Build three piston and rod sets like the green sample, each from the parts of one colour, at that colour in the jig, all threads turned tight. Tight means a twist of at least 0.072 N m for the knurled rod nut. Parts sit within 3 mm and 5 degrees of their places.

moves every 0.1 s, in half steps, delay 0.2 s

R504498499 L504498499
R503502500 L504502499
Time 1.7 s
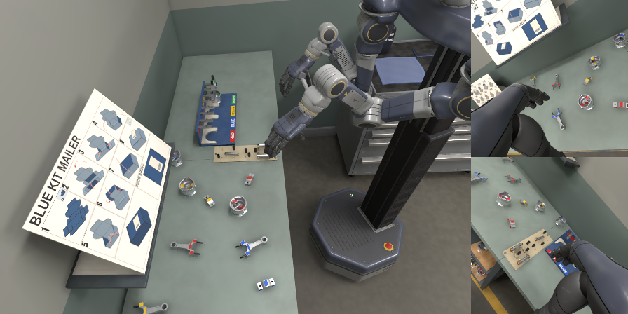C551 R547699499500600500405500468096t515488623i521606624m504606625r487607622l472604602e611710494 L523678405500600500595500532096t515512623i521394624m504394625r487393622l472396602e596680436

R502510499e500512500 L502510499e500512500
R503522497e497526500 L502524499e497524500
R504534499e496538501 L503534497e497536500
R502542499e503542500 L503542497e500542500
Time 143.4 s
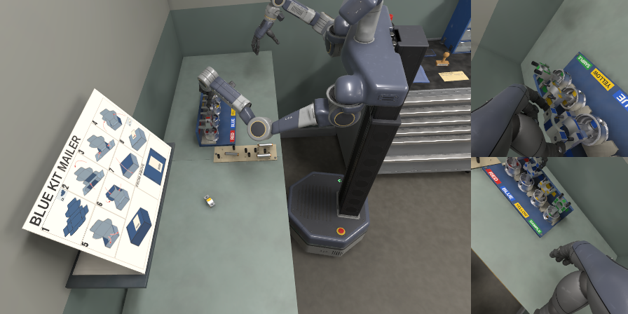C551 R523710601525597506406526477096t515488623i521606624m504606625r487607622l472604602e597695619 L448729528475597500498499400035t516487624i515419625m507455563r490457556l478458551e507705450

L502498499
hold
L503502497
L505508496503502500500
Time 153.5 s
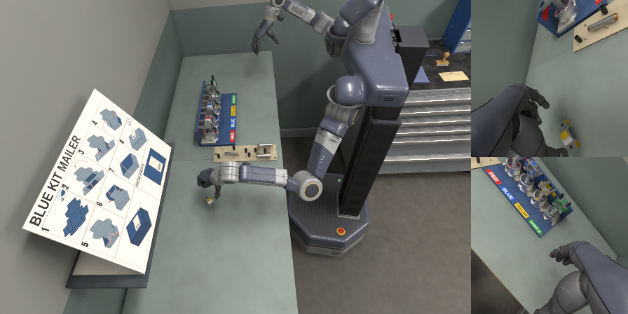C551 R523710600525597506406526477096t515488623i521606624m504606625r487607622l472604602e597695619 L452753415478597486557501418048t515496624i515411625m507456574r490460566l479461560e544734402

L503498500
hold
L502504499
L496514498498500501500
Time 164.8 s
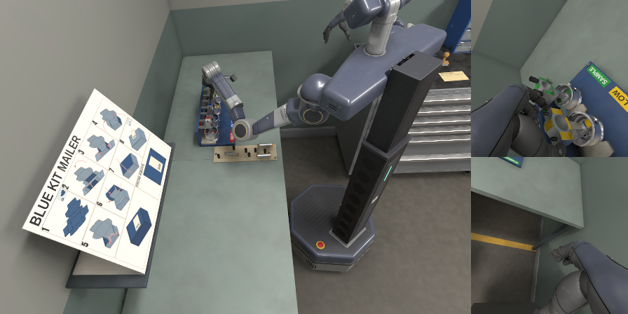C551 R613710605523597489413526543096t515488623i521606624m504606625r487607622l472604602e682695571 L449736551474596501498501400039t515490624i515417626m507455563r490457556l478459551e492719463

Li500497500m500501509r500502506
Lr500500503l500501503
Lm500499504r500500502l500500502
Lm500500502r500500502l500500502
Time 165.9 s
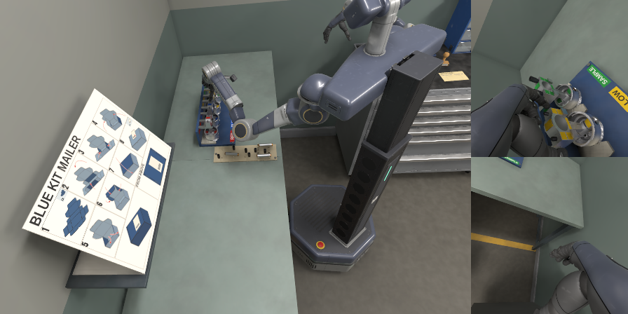C551 R613710605523597489413526543096t515488623i521606624m504606625r487607622l472604602e682695571 L449736551474596501498501400048t515496624i515411626m507457574r490460565l479461559e492719463

L511462498
L506474498
L503490497
hold
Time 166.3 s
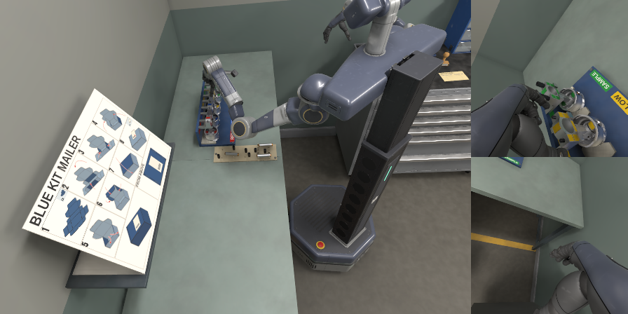C551 R613710605523597489413526543096t515488623i521606624m504606625r487607622l472604602e682695571 L451729551474596501498501400048t515496624i515411626m507457574r490460566l479461560e490716464

hold
hold
hold
L517506480499502490500t500493500i500506500
L537514460499504477500t500488500i500510500
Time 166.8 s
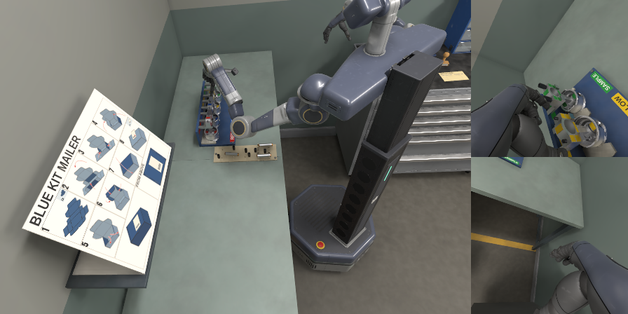C551 R613710605523597489413526543096t515488623i521606624m504606625r487607622l472604602e682695571 L451728551474596501498501400048t515496624i515411626m507457574r490460566l479461560e490716464

L553522443498504467500t500489500i500510500e509526468
L566528432497504460500t500490500i500511500
L570530425496506456500t500491500i500512500
L572532424497508454500t500491500i500513500
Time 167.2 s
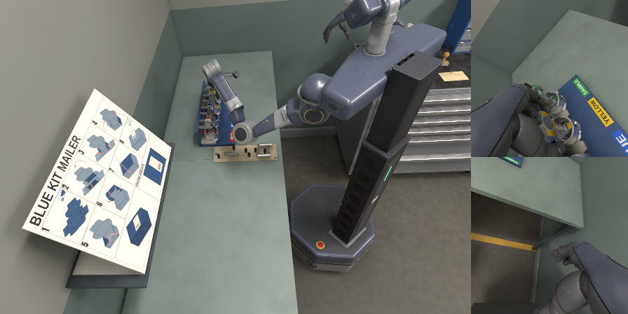C551 R613710605523597489413526543096t515488623i521606624m504606625r487607622l472604602e682695571 L460732542492600500495500400032t515485625i515421626m507457574r490460566l479461560e491720460

L573534426497508454500t500491500i500507500
L573534426497506454500t500500499i500503499
L572532424496506453500t500492498i501511497m500500499r500500499l500500499e539542463
L573534423495508454500t500498500i500502500m499500500r500500501l500500501e537534449
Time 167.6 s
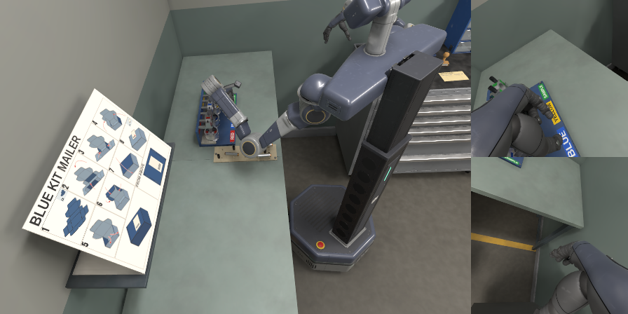C551 R613710605523597489413526543096t515488623i521606624m504606625r487607622l472604602e682695571 L477739526525597498490501401015t515475625i515433626m507457574r490460566l479461560e498730452

L573536426496508456500l500500501e535526437
L570534428497506457500t500499501r500500501l500500501e537522436
L559528440497506463500t501491498i501509497m500500499r500500499l500500498e534514444
L547522454498504470500t500498500i499500500m501500500r500500499l500500499e526508456
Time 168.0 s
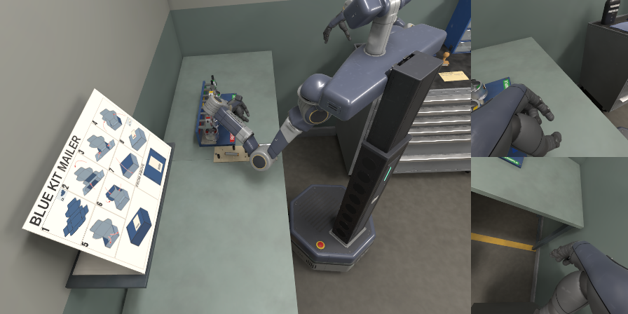C551 R613710605523597489413526543096t515488623i521606624m504606625r487607622l472604602e681695571 L494746510555584494486502401011t515473624i515436625m506456574r490460566l479461560e507738441

L524512473498502483500e513502475
L508504491m500500501r500500501e502500493
Li500498500
Li500499500
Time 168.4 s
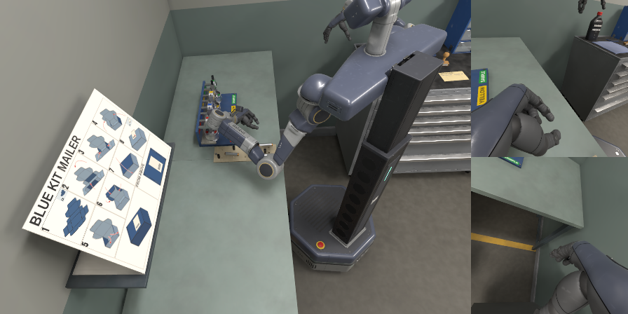C551 R613710604523597489413526543096t515488623i521606624m504606625r487607622l472604602e681695571 L503749501568573492484504401008t515470624i515437625m507456574r490460565l478461559e513741431

B500500501
B500500511
B499501528
B499501544
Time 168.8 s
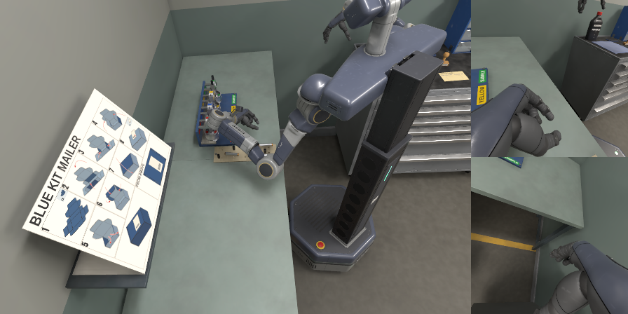C551 R612710605523597489413526542096t515488623i521606624m504606625r487607622l472604602e681695571 L502749501568573492484504401009t515470624i515436625m506456575r490460566l478461559e513741431

B499501550
B499501545
B499501530
hold
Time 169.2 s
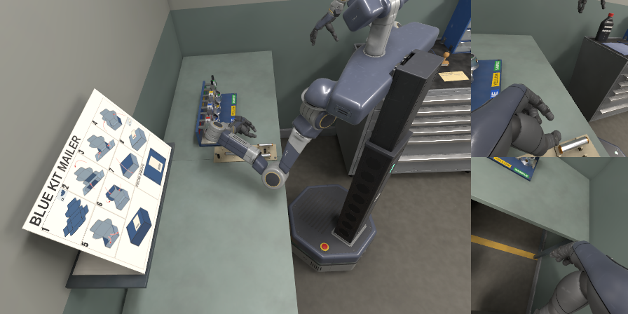C551 R594710603525597492408526531096t515488623i521606624m504606625r487607622l472604602e669695579 L498749487569573501497504400009t515470624i515436625m506456575r490460566l478461559e518741420

hold
hold
hold
hold
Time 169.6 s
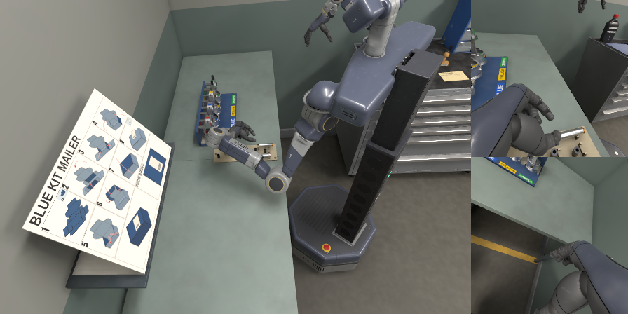C551 R589710602525597493407526527096t515488623i521606624m504606625r487607622l472604602e662695582 L498749482569573503501504400009t515470624i515436625m506456575r490460566l478461559e520741415

hold
hold
hold
L504516499e503498492
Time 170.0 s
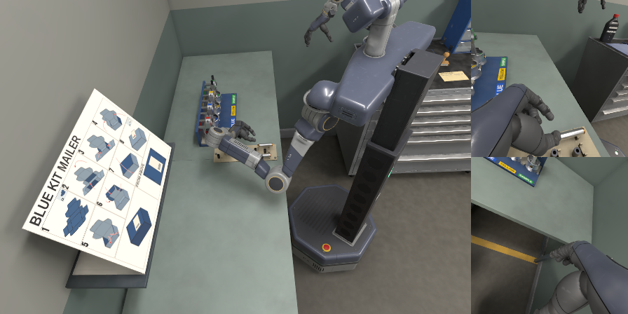C551 R589710603525597493407526527096t515488623i521606624m504606625r487607622l472604602e663695581 L498749483569573503501504400009t515470624i515436625m506456575r490460566l478461559e520741415

L506532498e507498483
L511536498e511500482
L517530498e514500483
L514518498e509500489
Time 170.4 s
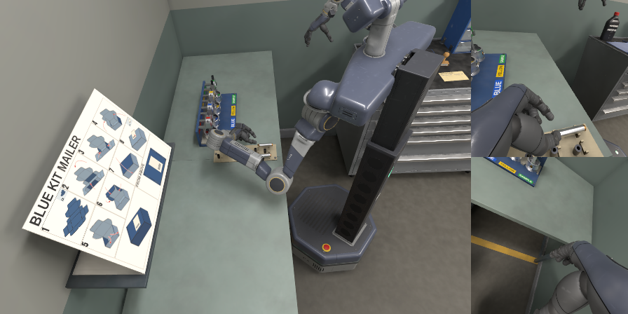C551 R589710603525597493407526527096t515488623i521606624m504606625r487607622l472604602e663695581 L499754483569573503501503400009t515470624i515436625m506456575r490460566l478461559e521741413

hold
hold
hold
L513514499
L527530500501500502500
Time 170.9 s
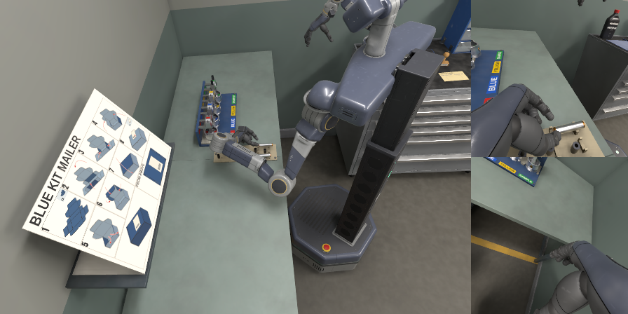C551 R589710603525597493407526527096t515488623i521606624m504606625r487607622l472604602e663695581 L501757483569573503501504400009t515470624i515436625m506456575r490460566l478461559e523741411

L533534501
L530528501
L518516500
hold
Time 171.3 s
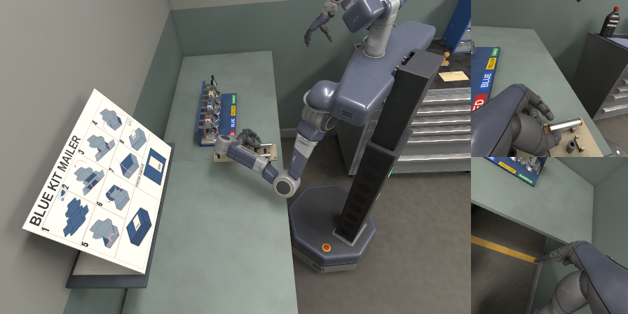C551 R589710603525597493407526527096t515488623i521606624m504606625r487607622l472604602e663695581 L505763483568573503501504400009t515470624i515436625m506456575r490460566l478461559e529744412

hold
hold
hold
Lt500496500i500504500
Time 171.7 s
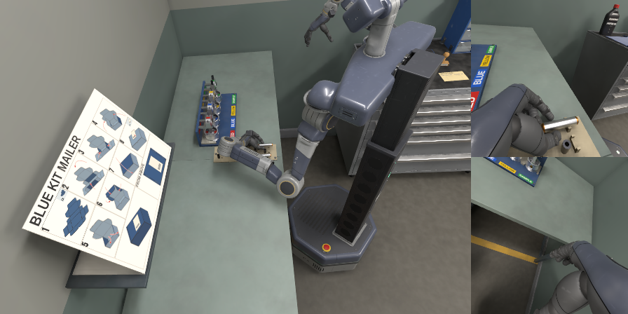C551 R589710603525597493407526527096t515488623i521606624m504606625r487607622l472604602e663695581 L507765483568573503501504400009t515470624i515436625m506456575r490460566l478461559e531746412

Lt500495500i500505500
Lt500495500
Lt500495500i501505500
Lt501496499i501505499m500500499r500500499
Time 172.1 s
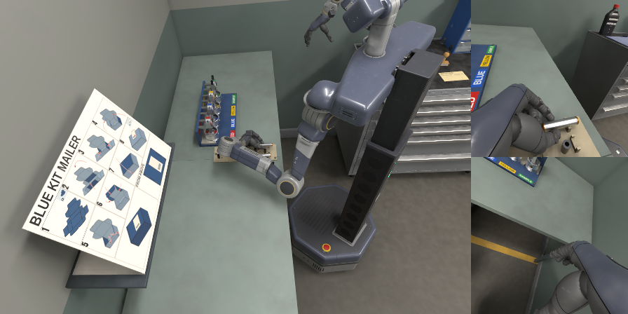C551 R589710603525597493407526527096t515488623i521606624m504606625r487607622l472604602e663695581 L507765483568573503501504400005t515468624i515439626m506456575r490460566l478461559e531746412

Lt501491497i502510497m500500497r500500497l501500498
Lt502485495i503515494
Lt501484494i502515494m500500497r500500497l501499497
Lt501483494i502516494m500500497r500500497
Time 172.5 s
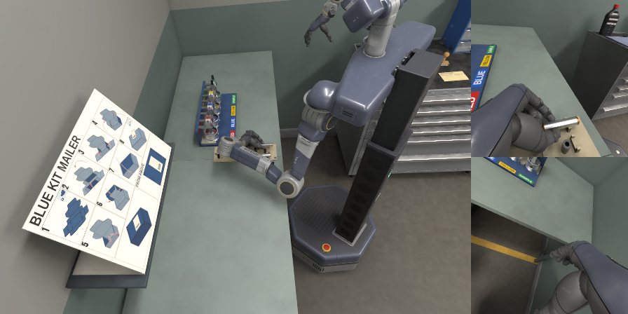C551 R589710603525597493407526527096t515488623i521606624m504606625r487607622l472604602e663695581 L507765483568573503501504400003t515466624i516441626m506456573r490460565l479461558e531745412

Lm500500497l501499498
Lt502484495m500500497r500500497l500500498
Lm500500497l500500498
hold
Lm500500497r500499497l500499498
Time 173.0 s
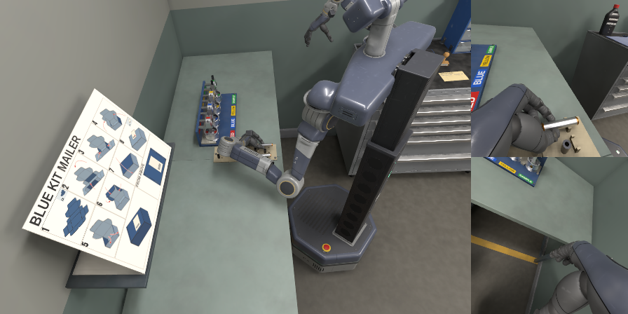C551 R589710603525597493407526527096t515488623i521606624m504606625r487607622l472604602e663695581 L507765483568573503501504400002t515466624i516442625m506456568r490460561l479460555e531746412

hold
L500500497m500500497l500499498
L502502496
Lm500499498r500499499l500499499
hold
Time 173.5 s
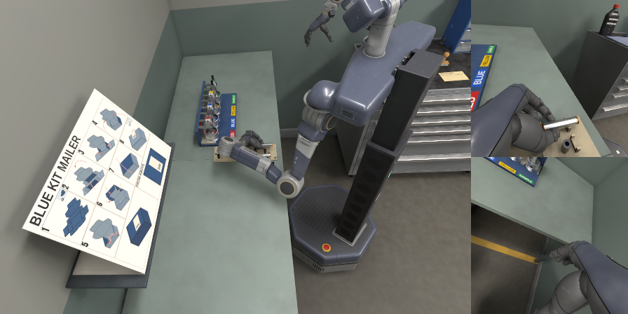C551 R589710603525597493407526527096t515488623i521606624m504606625r487607622l472604602e663695581 L507765483568573503501504400002t515466624i516442625m506456565r490459557l478459552e531746412

hold
L502476499m500500499r500499499
L500454500500502500500
L494450502497516503500e441468488
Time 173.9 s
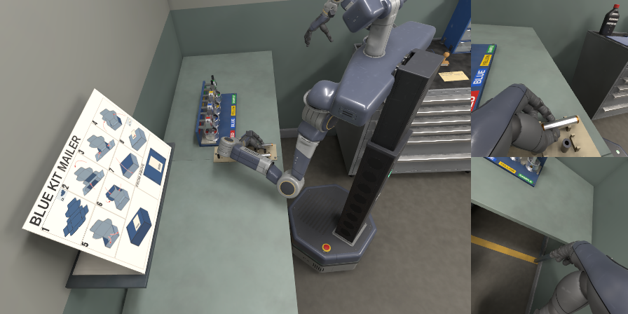C551 R589710603525597493407526527096t515488623i521606624m504606625r487607622l472604602e663695581 L507765483568573503501504400002t515466624i516442625m506455563r490458557l478458551e532746412

L491458508495534504500e403440484
L485476513493548504500e384420501
L482494519493556504500e382412529
L483500520491560505500e389408549
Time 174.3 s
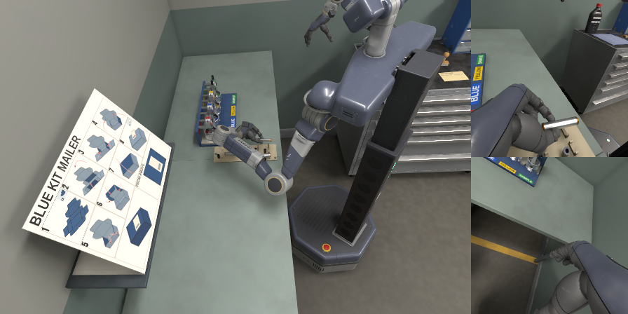C551 R589710603525597493407526527096t515488623i521606624m504606625r487607622l472604602e663695582 L506755484566574489483501401002t515466624i516442625m507455563r490458556l478458551e520739410

L483500517492560507500e403406566
L483500517492560507500e424412580
L485500516492560507500e440416592
L486502515494560508500e454416596
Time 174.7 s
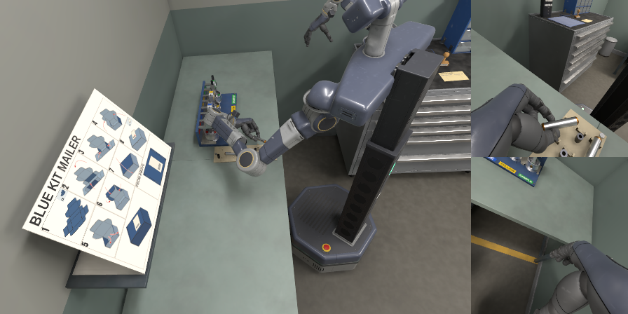C551 R589710603525597493407526527096t515488623i521606624m504606625r487607622l472604602e663695582 L501755487551575457441494419002t515466624i516442625m507455563r490458556l478458551e496719420

L486500515495560510500e469424599
L486500515495560510500e485436598
L485500513495560510500e495438597
L486500512498560510500e503446585
